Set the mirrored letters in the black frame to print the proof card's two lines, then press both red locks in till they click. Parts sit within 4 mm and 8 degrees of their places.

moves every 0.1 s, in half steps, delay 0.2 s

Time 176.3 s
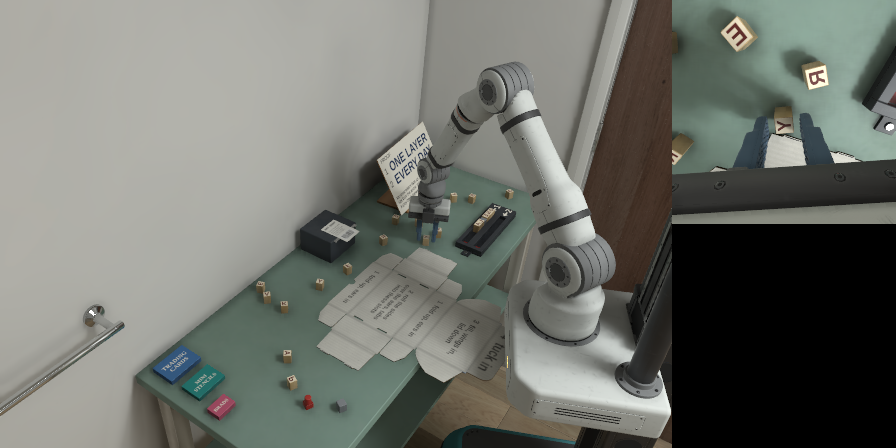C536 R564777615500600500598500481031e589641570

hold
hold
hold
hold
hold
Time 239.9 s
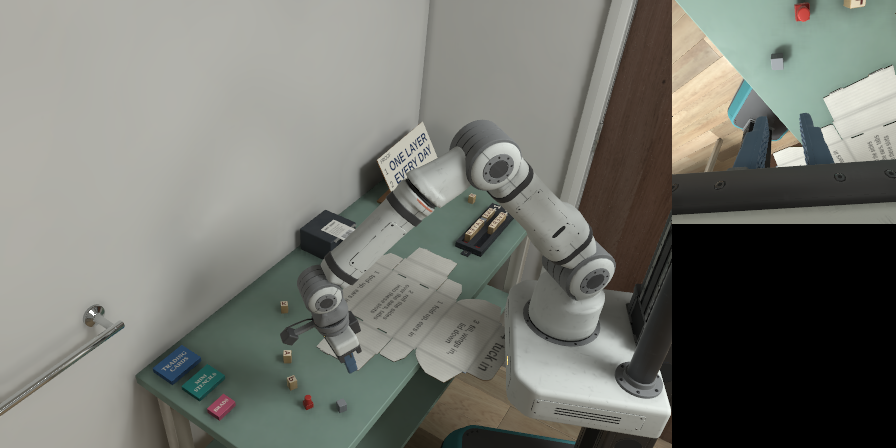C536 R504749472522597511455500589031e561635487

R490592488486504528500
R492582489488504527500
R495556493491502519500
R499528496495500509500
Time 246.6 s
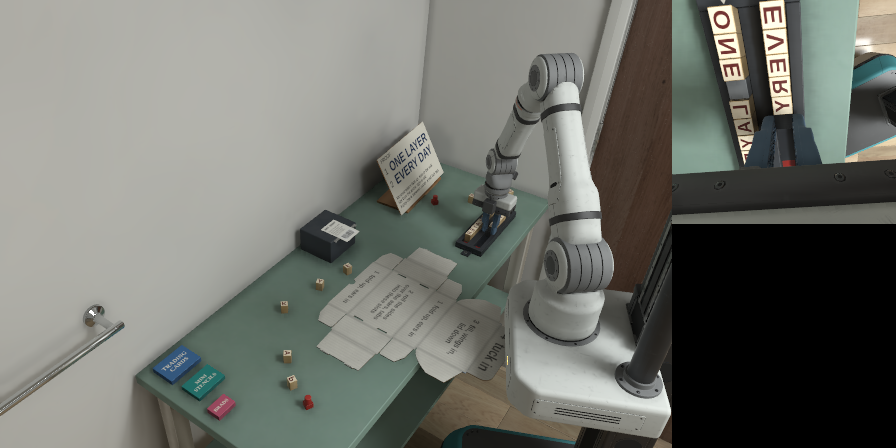C536 R611775622500600500581500441017e616636574

hold
R502506502500500500514
hold
hold
hold
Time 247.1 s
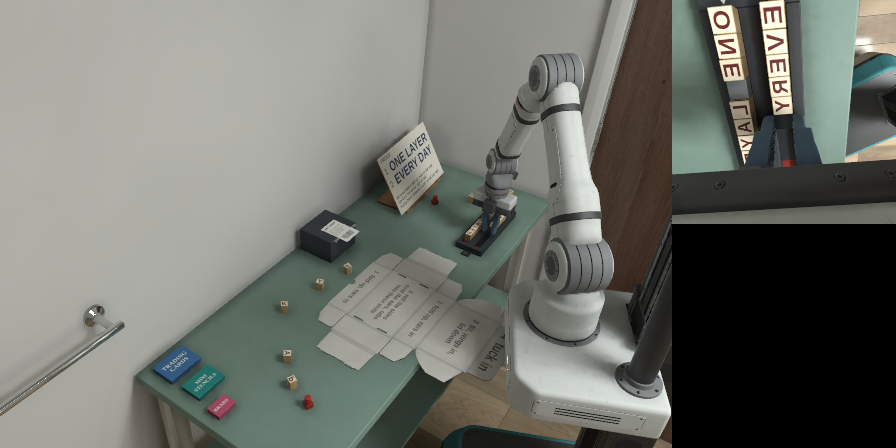C536 R611775622500600500581500441021e616637575

hold
hold
R500486500
R501462504500498500500
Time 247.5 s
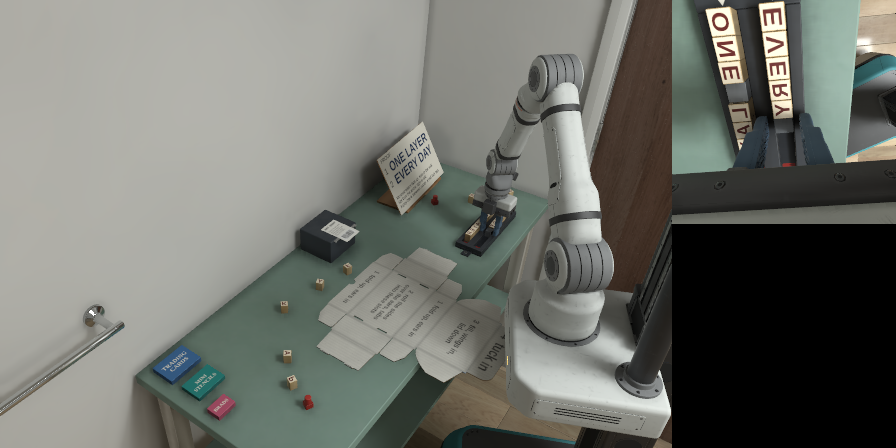C536 R611776622500600500581500441031e616637575

R514450530500482500500
R534458572500458500500
R551476606500438500500
R557490621500430502500
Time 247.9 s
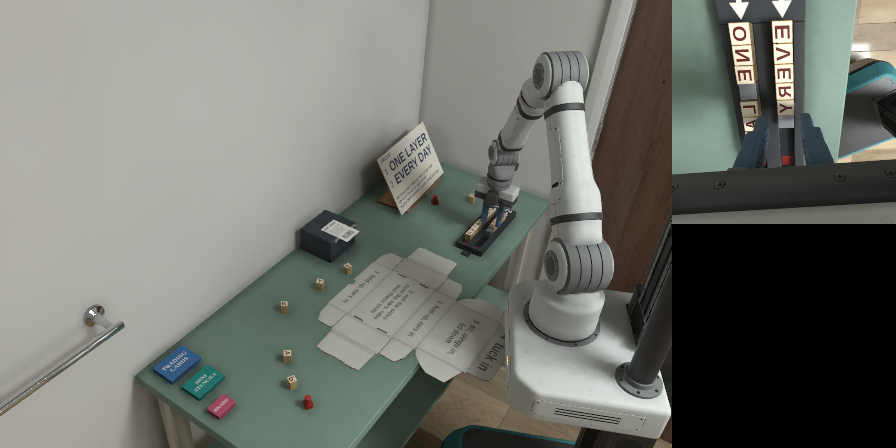C536 R614768629500600500588500453031e619635573

R559498624500426502500
R561500626502426500500
R559500626502426500500
R557500621502428500500
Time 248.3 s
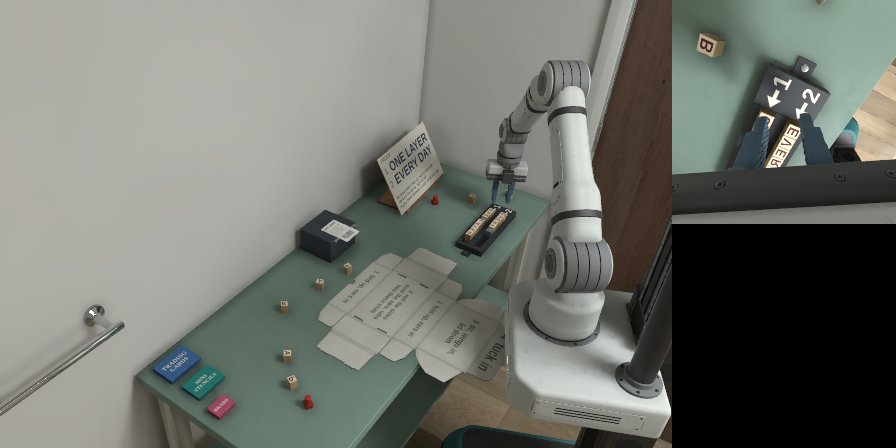C536 R627766655499600500600501503031e625646584

R548506600502440500500
R533518567502460500500
R517520537502478500500
hold
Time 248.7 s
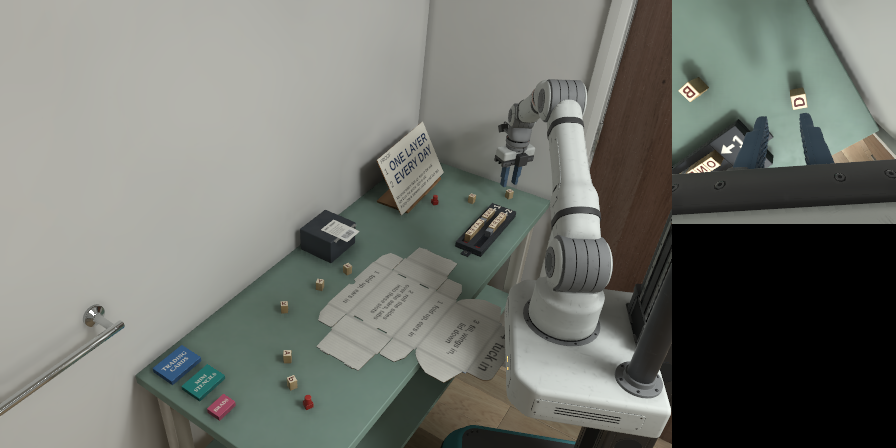C536 R637768675499600500590501544031e631662595

R500502502500498498500
hold
hold
R502520500500498500500
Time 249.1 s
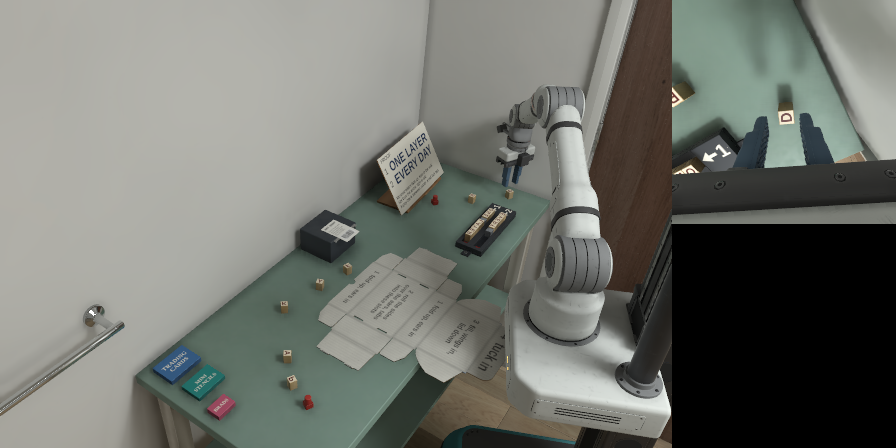C536 R637769677500600500588500547031e631665596

R504536501500494500500
R504542501
R502532500
R500518498
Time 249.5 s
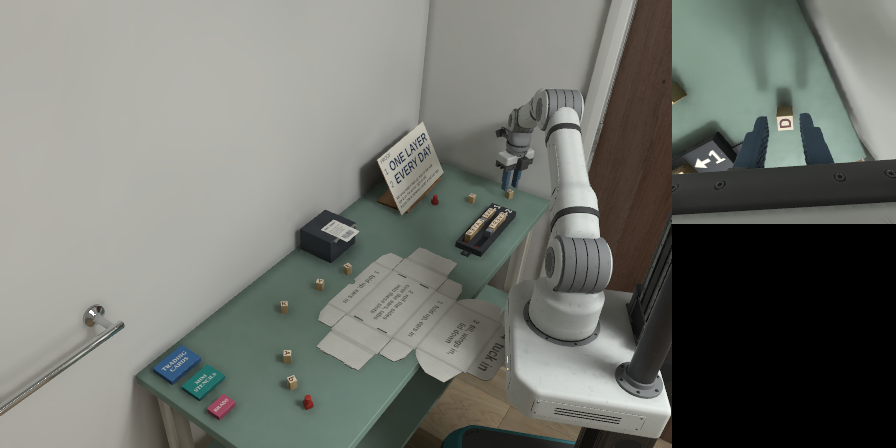C536 R638775677500600500587500550031e631668598

hold
R500500500
R500498500500500500469
hold
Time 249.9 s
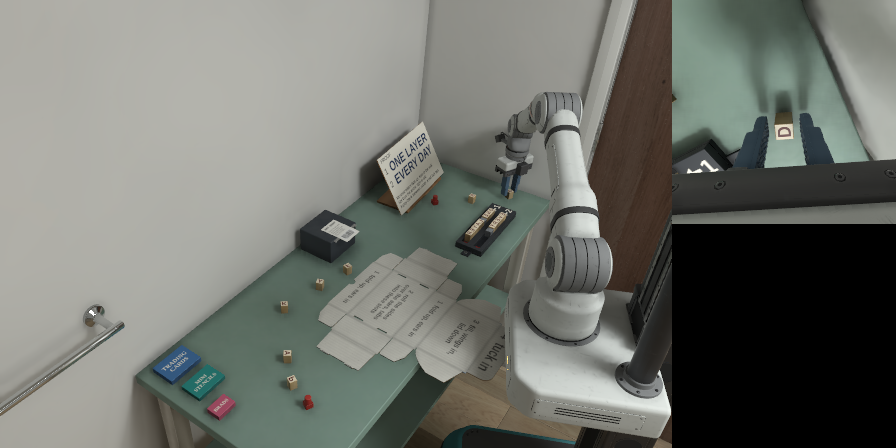C536 R638777677500600500587500550031e631669598

hold
R500500500
hold
hold
hold
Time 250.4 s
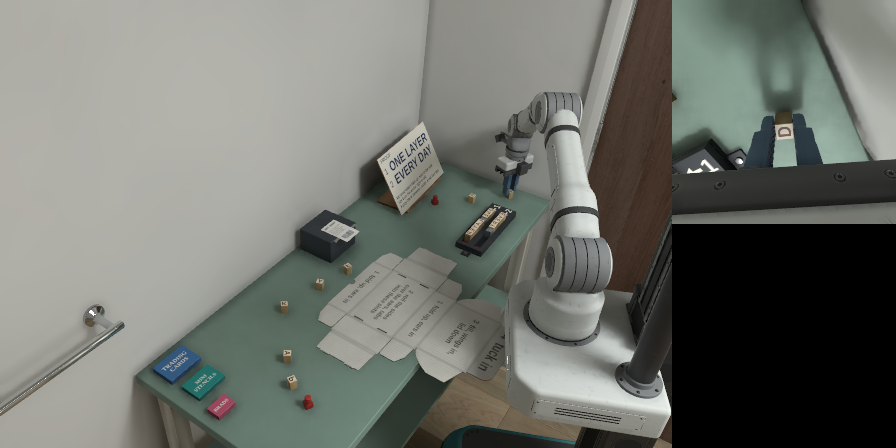C536 R638777677500600500587500550017e631669598

hold
R500476500
R499452496500496500500
R489434478502478500500
R476436456500458500500
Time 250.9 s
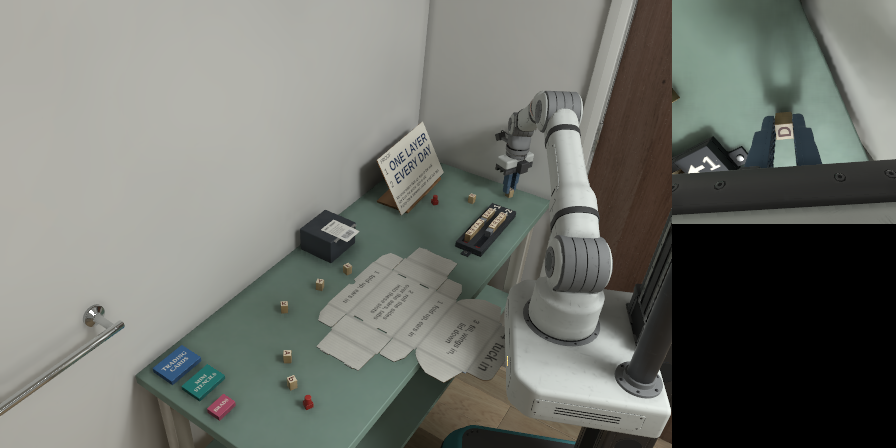C536 R638773677500600500586500551017e631666597

R465456434500438500500
R461484422500426502500
R459498417498422502500
R459500417498420500500
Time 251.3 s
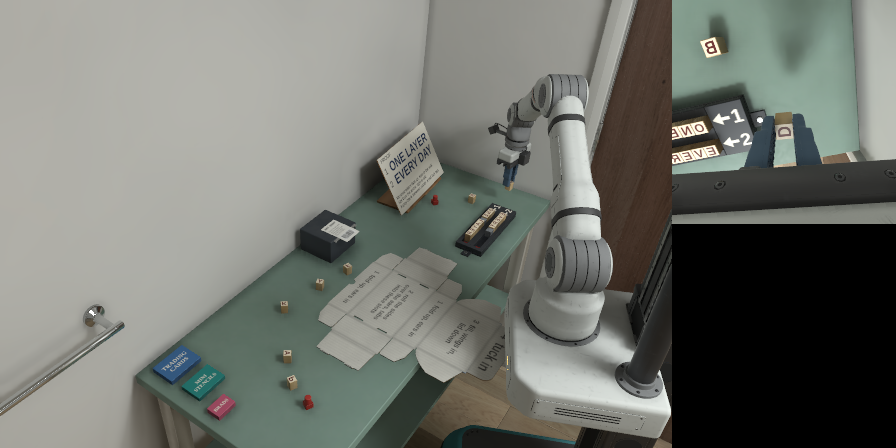C536 R632764665500600501559500581017e628651588

R457500417500420500500
R457500417500420502500
R459498417500420502500
R459498417500420500500
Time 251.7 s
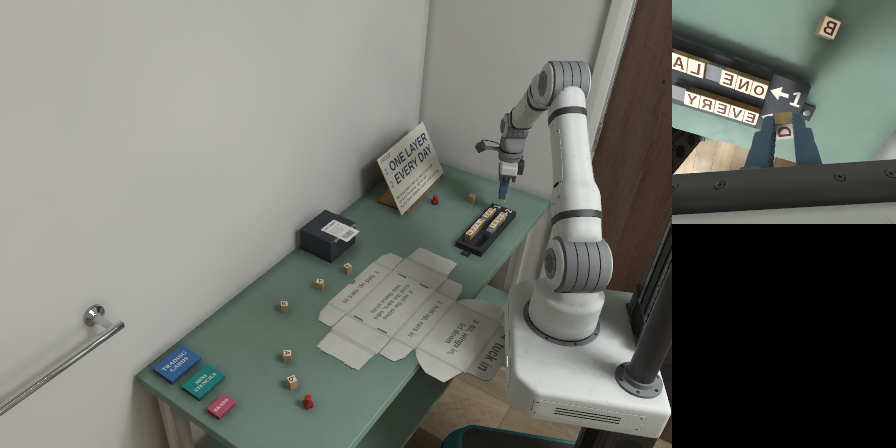C536 R623764647500600500506500600017e623641580

R458500415500420500500
R457500417498420500500
R461500420498422502500
R464502426498428502500
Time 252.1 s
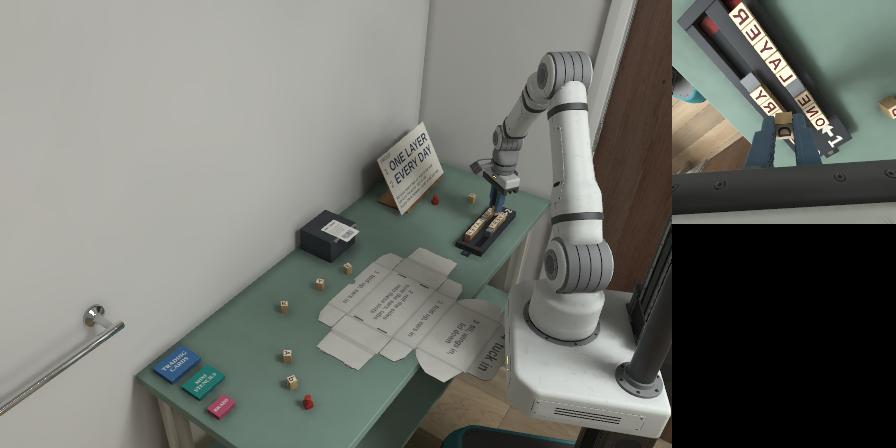C536 R614764630500600500450500586017e619633571

R474514446500448500500
R483522467500468500500
R492518485
R499506496500496502500
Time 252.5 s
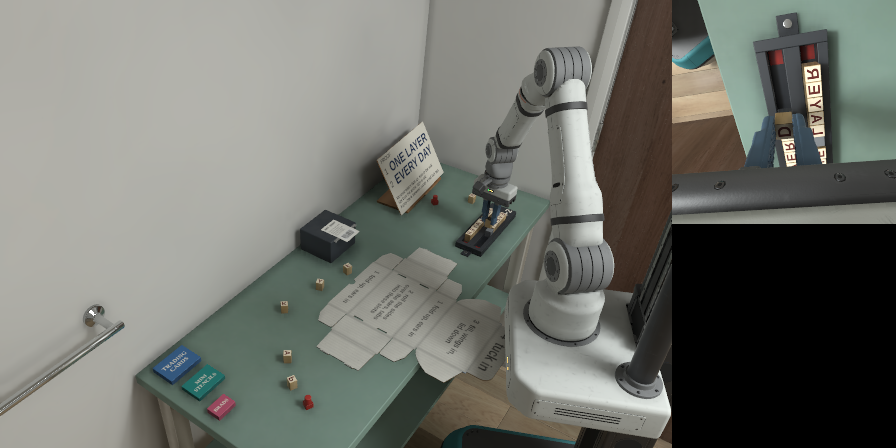C536 R608766618500600500420500560017e615630567

R500500500
R500500502500500500500
hold
R500500500
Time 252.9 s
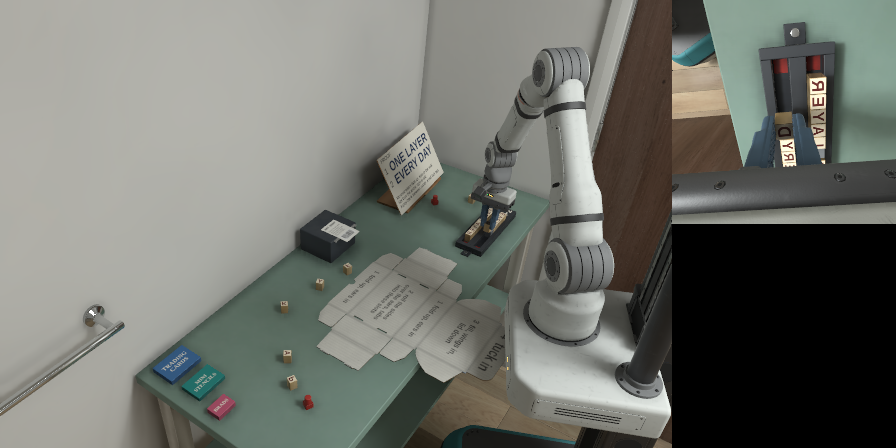C536 R608767618500600500419500559017e615631567

hold
R500512498
R500524498
R500530500
R500526500
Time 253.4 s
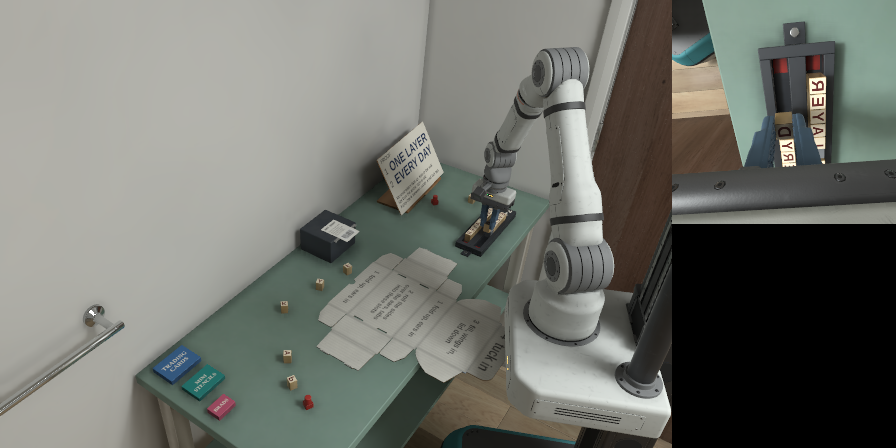C536 R608769618500600500419500559017e615632569

R502520502
R504516503
R502512502
hold
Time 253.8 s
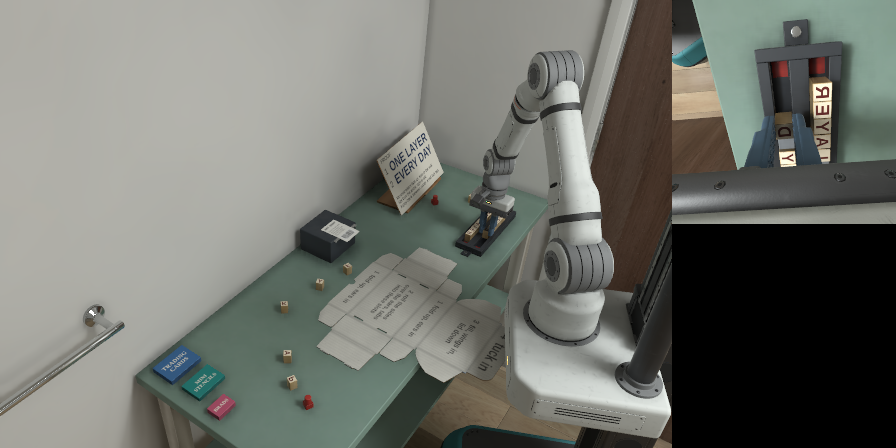C536 R608774618500600500419500559017e615635572

R500502500
hold
hold
R500500500500500500514
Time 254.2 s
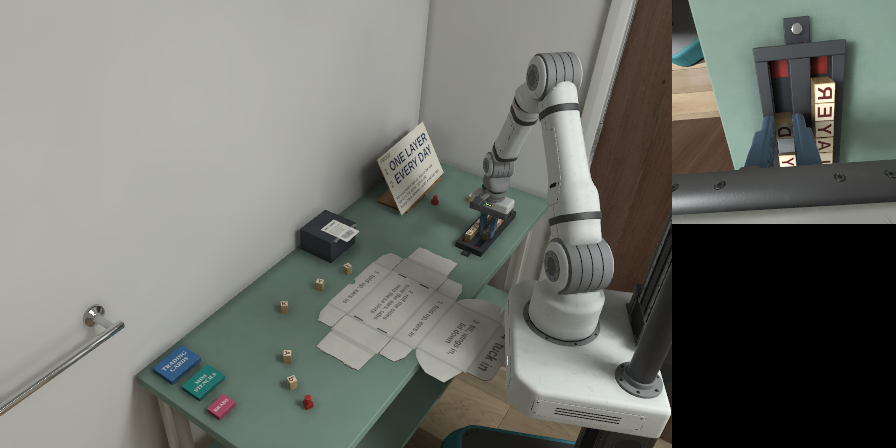C536 R608775618500600500419500559017e614635573

hold
hold
hold
R500496500
R498478498
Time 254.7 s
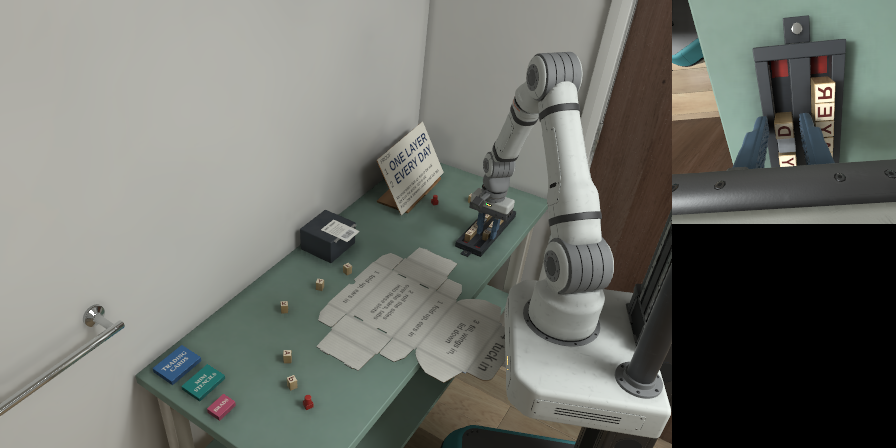C536 R608775618500600500419500559031e614635573

R491458493500498500500
R460456468500494500500
R428468439500490500500
R408484422500488500500
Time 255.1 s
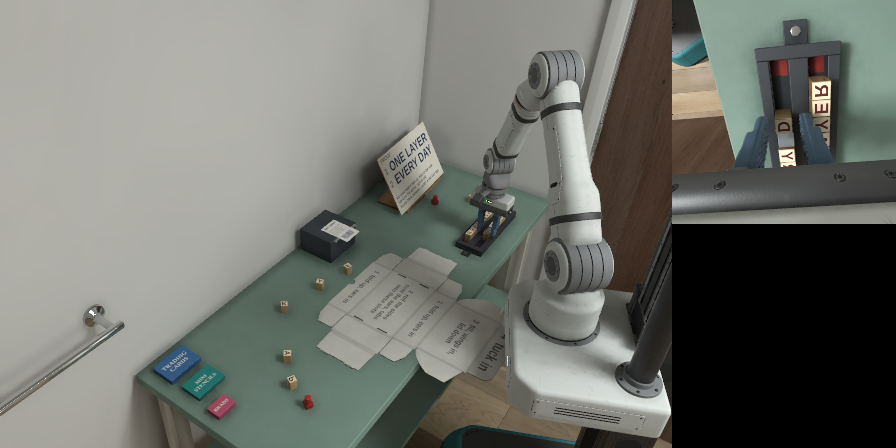C536 R606770617500600500419500558031e613631567

R403494417500486500500
R401500417498486500500
R399500417500486500500
R401500417500486500500
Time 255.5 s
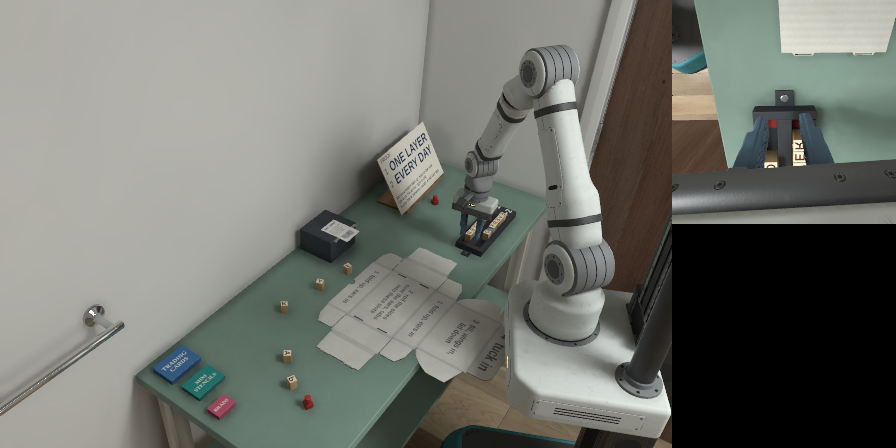C536 R587767601500600500414500551031e602626557

R401500417500486500500
R401500419498486502500
R399500417498486502500
R401500417500488502500
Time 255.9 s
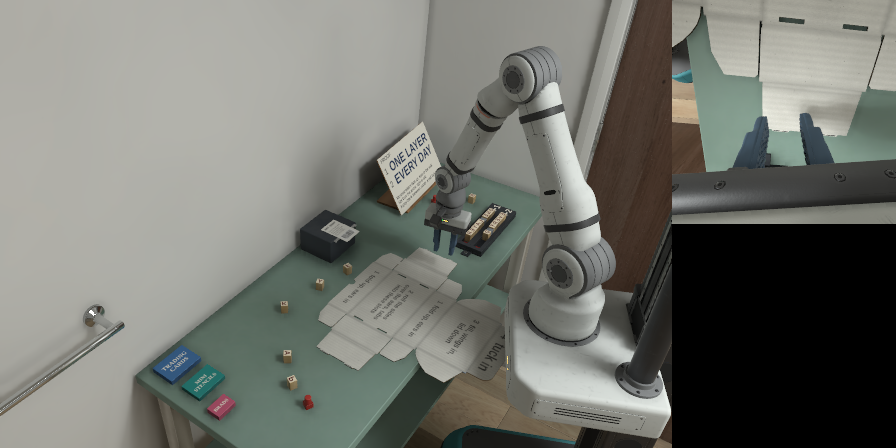C536 R566767584501600501409500542031e590625548

R399500417500488500500
R399500417500486500500
R399500417498486502500
R399500417498486502500
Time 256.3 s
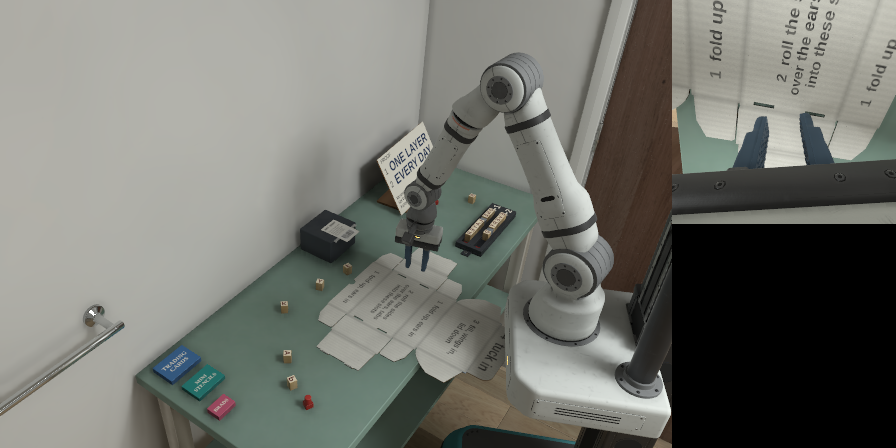C536 R545766566501600501406501533031e579626538

R399500419498486502500
R397500416500486500500
R399500417500486500500
R399500417500486502500
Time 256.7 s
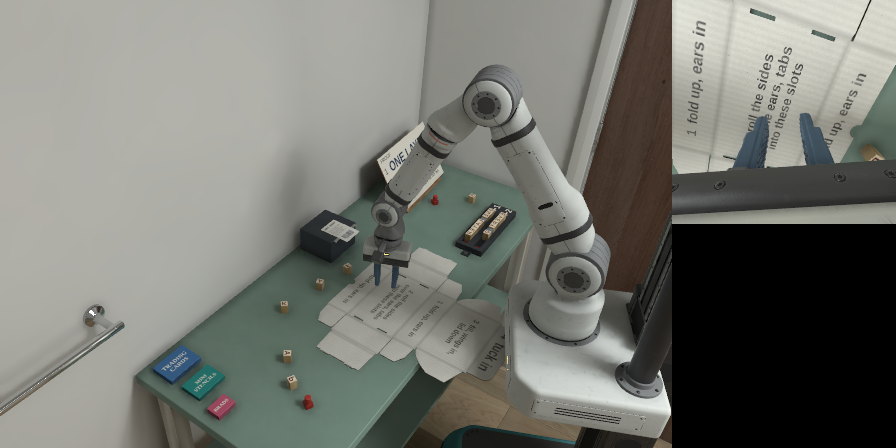C536 R524766549501600500403500523031e569630528

R399500419498486502500
R399500419498486502500
R397500416498488500500
R399500417500488500500
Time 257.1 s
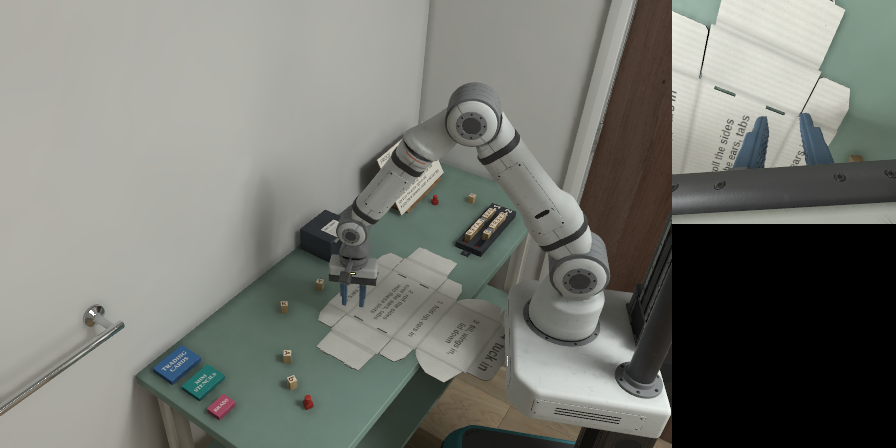C536 R503766532501600500401501513031e558635518

R401500417500486502500
R402502421500486502500
R410504426500488502500
R433514446498492502500
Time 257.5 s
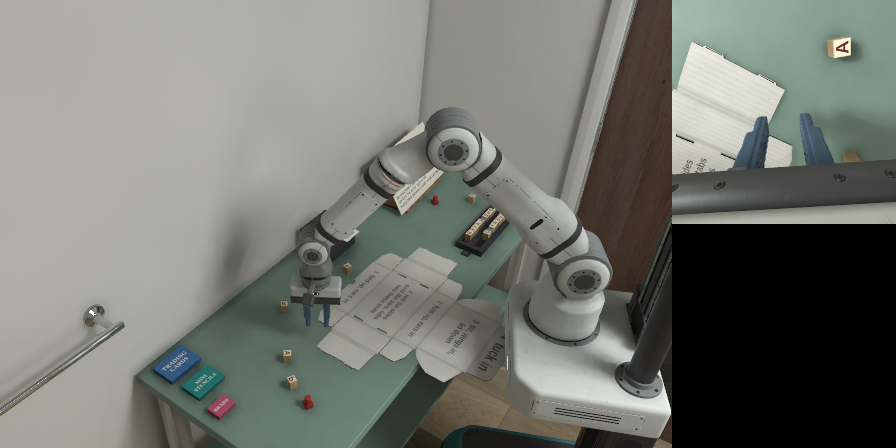C536 R482766514500600500400500503031e548645509

R460520468498494502500
R484514488
hold
R500500500500500500500
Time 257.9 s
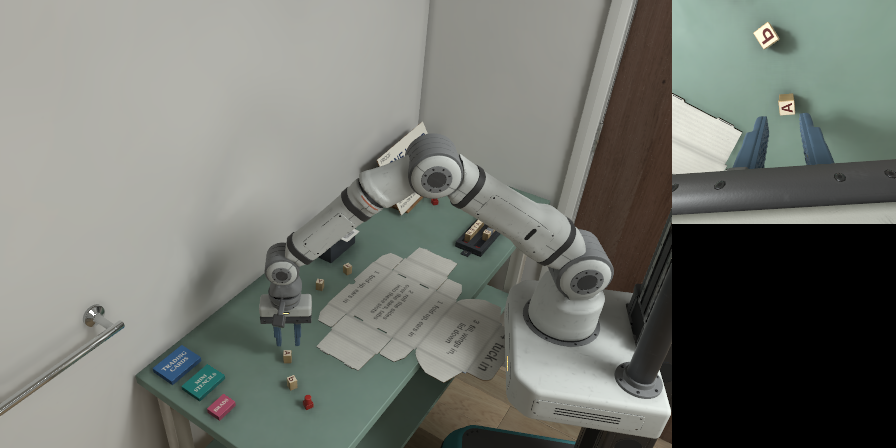C536 R470769504500600500400500498031e542652505

hold
hold
R504518503500498500500
R506532503
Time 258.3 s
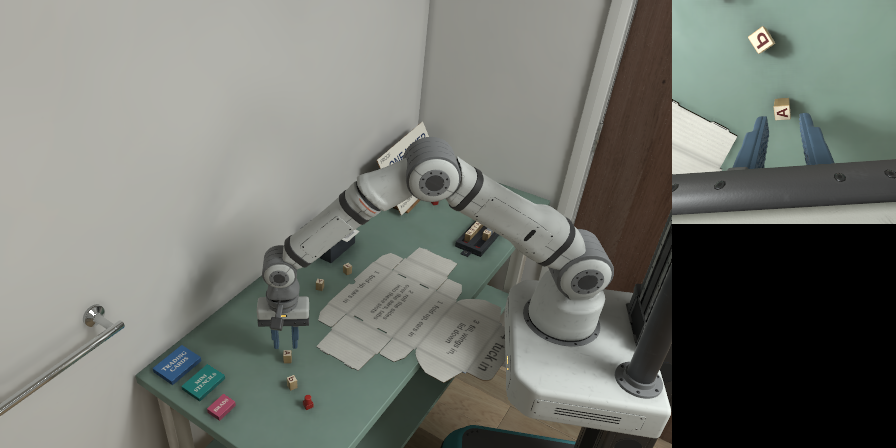C536 R470770504500600500400500498031e542653505

R504538503500498500500
R500530502
hold
R500504500
